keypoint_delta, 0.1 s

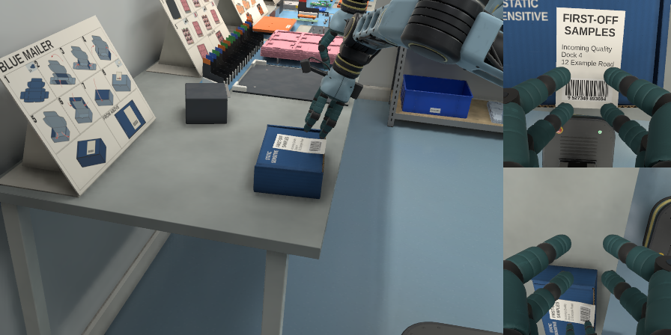R 225 408 1330, -17 98 3, 97 17 -14, 26, tips 19 -21 131, 19 21 131, -19 21 131, -19 -21 131. L 162 480 1111, -34 94 5, 15 0 99, 27, tips 19 21 131, 19 -22 131, -19 -21 132, -19 21 131. Base. Camera 592, 2 47 88, 100 -4 0

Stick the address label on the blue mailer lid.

R500500500490498501512502498t500490500i500510500m500510500r500490500 L502485489501499510498499490t500509501i500491500m500490500r500510500 B500500500
